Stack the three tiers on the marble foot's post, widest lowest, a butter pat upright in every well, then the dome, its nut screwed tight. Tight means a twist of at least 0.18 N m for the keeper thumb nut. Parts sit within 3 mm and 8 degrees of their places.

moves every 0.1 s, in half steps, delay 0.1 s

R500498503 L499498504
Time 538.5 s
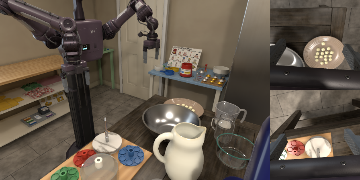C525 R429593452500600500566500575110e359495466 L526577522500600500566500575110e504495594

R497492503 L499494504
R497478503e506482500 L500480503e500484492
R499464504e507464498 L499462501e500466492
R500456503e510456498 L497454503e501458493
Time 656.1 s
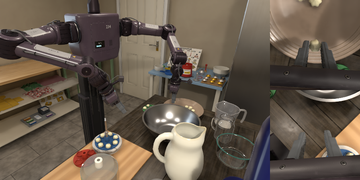C525 R487619442551585512524499403035e383531417 L562643507501600500468500405022e558540573

L397502510500450500500
L403502510499454501500
L425502507499464501500
L451502506501476501500
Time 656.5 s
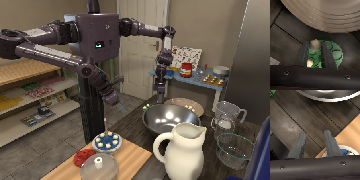C525 R487619442551585512525499403035e383531417 L542644509501600500501500400022e557543574

L475500504501488501500
hold
hold
hold
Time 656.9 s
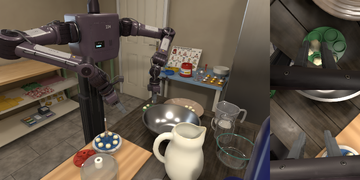C525 R487619442551585512525499403035e383531417 L532644510500600500517500401022e557545572

hold
hold
L500512503
L500526503
L499532501
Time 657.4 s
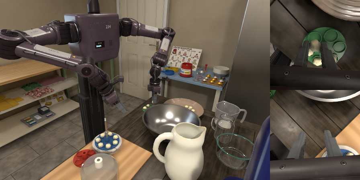C525 R487619442551585512525499403035e383531417 L533645510500600500516500401022e557545572

L499528501
L497522503
L497516503500500500505
hold
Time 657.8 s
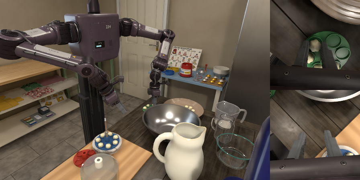C525 R487619442551585512524499403035e383531417 L533652510500600500516500401022e556548571

hold
hold
hold
hold
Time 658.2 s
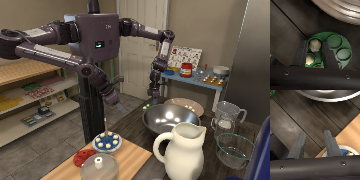C525 R487619442551585512525499403035e383531417 L533653510500600500516500401027e556549571

L501476501
L508452500499502499503
L535454495
L565470489500502500500e504474501
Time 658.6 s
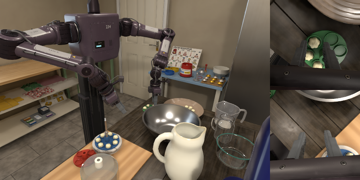C525 R487619442551585512525499403035e383531417 L535646509501600499515499401030e557546572

L587488486501504501500
L598498483500506500500
L603502481500506500500
L603502481500506500500
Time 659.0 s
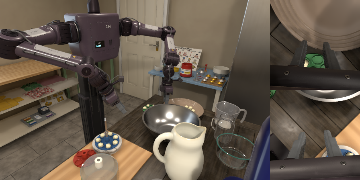C525 R487619442551585512524499403035e383531417 L555644506500600500512500401030e557542573

L601500483499506499500
L597498484499504499500
L577500488500504500500
L552500491
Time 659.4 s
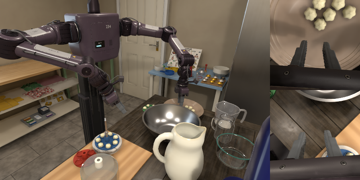C525 R487619442551585512524499403035e383531417 L577645502500600500508500400030e558542566

L525498496
L506498500500500497500
hold
hold
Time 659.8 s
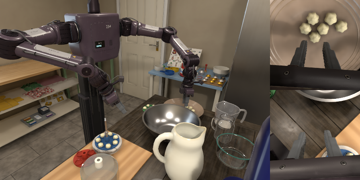C525 R487619442551585512524499403035e383531417 L583645500500600500507500400030e557542562

L497514503500492500500
L497530500500484500500
L497532500500488500500
L499526501500494500500
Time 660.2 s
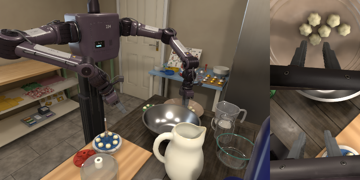C525 R487619442551585512525499403035e383531417 L582649500500600500514500401030e557544561

L499514501
hold
hold
L497498503499500499497
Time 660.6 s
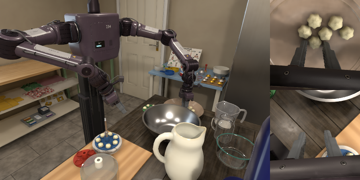C525 R487619442551585512525499403035e383531417 L582652500500600500516500401030e556546560

L499500501500500500496
L499500501500500500500
hold
hold
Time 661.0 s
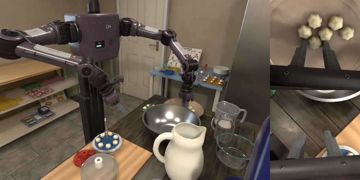C525 R487619442551585512524499403035e383531417 L582653500500600500516500401027e556546560

L499498501500500500497
hold
hold
L497498503500500500497
hold
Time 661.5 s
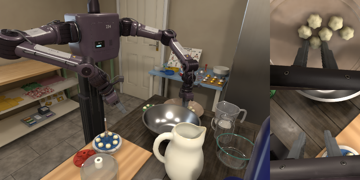C525 R487619442551585512525499403035e383531417 L583653500500600500516500401023e556546560

L499498501500500500496
L499498501500500500509
hold
L499498501500500500497
L499498501500500500496
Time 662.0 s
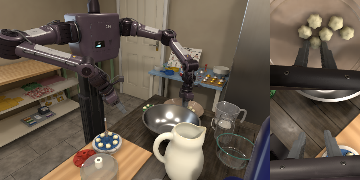C525 R487619442551585512525499403035e383531417 L583652500500600500516500401021e556546560

L497498503500500500509
hold
hold
hold
hold
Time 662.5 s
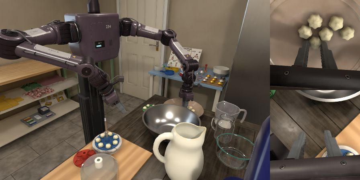C525 R487619442551585512525499403035e383531417 L583652501500600500516500401022e556546560

hold
L497474500e503486497
L492452500499502499500e507472507
L468454502500514500500
L441468505500528500500
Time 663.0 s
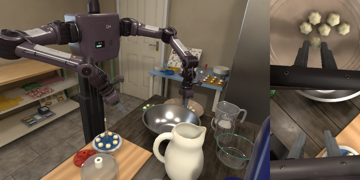C525 R487619442551585512525499403035e383531417 L581646500500600500514500401022e557543562

L415484506500538500500
L398498503500546500500
L393504503500550500500
L391504505501552501500
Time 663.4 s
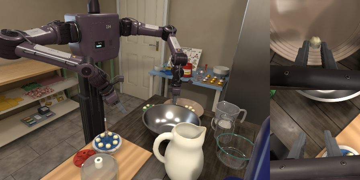C525 R487619442551585512525499403035e383531417 L562644501501600500482500402022e558540567

L394502505501550501500
L401502503500546500500
L424502502500536500500
L451500503500522500500
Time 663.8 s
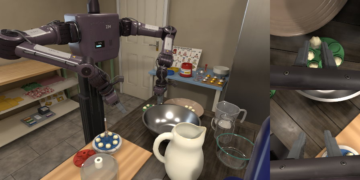C525 R487619442551585512525499403035e383531417 L539644502501600500448500415022e558541566

L476500502499510501500
hold
hold
L499498501500500500500
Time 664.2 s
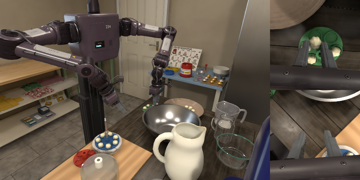C525 R487619442551585512525499403035e383531417 L535645502500600499442500419022e558542564

L497500503
L497512503
L497524503e498506487
L499528501
